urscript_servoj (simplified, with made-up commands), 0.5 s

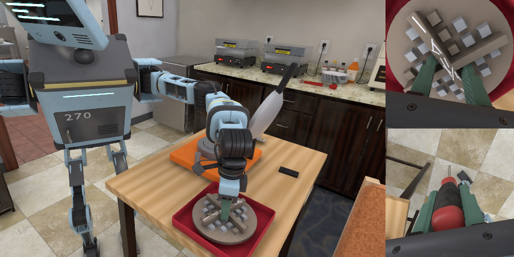R joints 154 58 -85 118 120 -108 -82, 391 -265 275, 1 1 -100, -53 -85 -1, 29. L joints 125 27 -98 48 -83 86 -104, 686 290 47, 1 -1 -100, -82 57 -1, 37. Torso joints 329. Base. Camera 1086 -21 520, -81 40 -42, 42 91 5
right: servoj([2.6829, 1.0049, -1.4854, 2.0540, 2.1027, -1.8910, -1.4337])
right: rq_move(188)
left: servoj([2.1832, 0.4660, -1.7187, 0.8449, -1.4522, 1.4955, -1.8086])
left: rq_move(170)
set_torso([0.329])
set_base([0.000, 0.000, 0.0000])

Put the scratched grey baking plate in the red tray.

right: servoj([2.6838, 1.0057, -1.4848, 2.0554, 2.1037, -1.8913, -1.4330])
right: rq_move(254)
left: servoj([2.1796, 0.4646, -1.7184, 0.8433, -1.4539, 1.4918, -1.8089])
left: rq_move(193)
set_base([0.000, 0.000, 0.0001])
